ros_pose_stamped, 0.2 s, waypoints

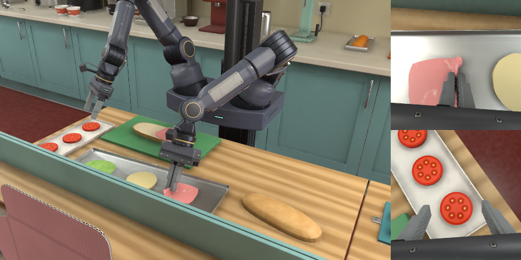R 500 -318 72, 42 -24 -87, -48 -87 0, 77. L 683 165 21, 52 2 -85, -1 -100 -3, 3. Base. Camera 1385 649 642, -77 -45 -46, -50 86 1
right_pose: {position: {x: 0.4999, y: -0.3177, z: 0.0719}, orientation: {x: 0.937, y: -0.242, z: 0.243, w: 0.064}}
right_gripper: {position: 0.0770}
left_pose: {position: {x: 0.6828, y: 0.1649, z: 0.0210}, orientation: {x: -0.963, y: 0.011, z: -0.270, w: 0.013}}
left_gripper: {position: 0.0035}
base: {forward: 0.0000, left: 0.0000, turn_left: 0.000}

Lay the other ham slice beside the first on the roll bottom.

right_pose: {position: {x: 0.5002, y: -0.3175, z: 0.0719}, orientation: {x: 0.937, y: -0.242, z: 0.243, w: 0.064}}
left_pose: {position: {x: 0.6820, y: 0.1641, z: 0.0182}, orientation: {x: -0.964, y: 0.011, z: -0.267, w: 0.010}}
left_gripper: {position: 0.0011}
